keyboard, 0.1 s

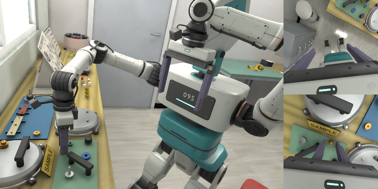R -203 523 586, 0 100 0, -43 0 90, 40. L 160 257 578, 0 100 0, -74 0 67, 128. Base. Camera 1360, 7 42 91, 99 -16 0

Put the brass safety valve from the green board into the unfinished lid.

R> d1 f5 w1
